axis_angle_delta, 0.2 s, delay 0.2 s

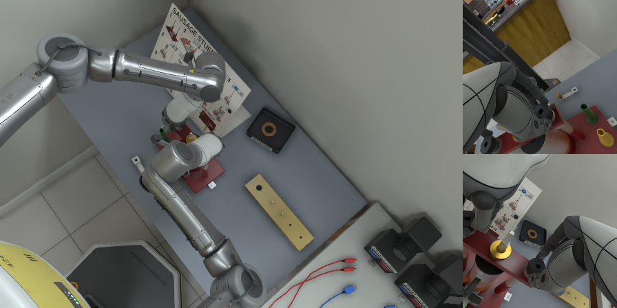R 584 14 263, 0 0 -100, 99 -15 0, 12, tips 15 30 134, 16 69 135, 7 48 68, -11 46 60. L 606 144 262, 0 0 -100, 99 -14 0, 21, tips 15 -31 134, 26 -68 136, 6 -68 135, -12 -47 60. Base. Camera 324 -216 1340, 27 15 -95, 65 -76 7

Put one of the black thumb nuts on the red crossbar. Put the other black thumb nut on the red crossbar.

right position: 0.0 0.0 0.0; rotation: -0.04 0.00 1.00 10.4; gripper: 1.4; thumb: 0.0 -0.1 0.0; index: 0.0 0.2 0.0; middle: 0.0 0.0 0.0; ring: 0.0 0.0 0.0
left position: 0.1 0.0 0.1; rotation: -0.01 -0.02 1.00 10.1; gripper: 2.4; thumb: 0.0 0.2 0.0; index: 0.0 -0.1 0.0; middle: 0.0 -0.2 0.0; ring: 0.0 0.0 0.0
base: 0.0 0.0 0.0
